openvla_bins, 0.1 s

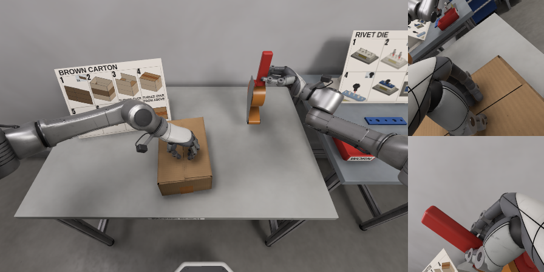R 220 -222 741, -100 -3 1, 3 -79 61, 15, tips 16 33 134, 24 65 136, 5 64 135, -12 64 131. L -72 71 718, 0 62 79, -99 8 -6, 22, tips 16 -33 133, 24 -71 134, 6 -71 134, -11 -74 131. Base. Head 0 52. Camera 1508, 0 -62 -79

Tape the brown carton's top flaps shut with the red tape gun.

110 122 132 127 125 123 2 128 128 128 128 128 128 128 128 128 128 128 128 128 128 128 128 128 128 68 128 128 128 128 128 128 128 128 128 128 128 128 128 128 128 128 128
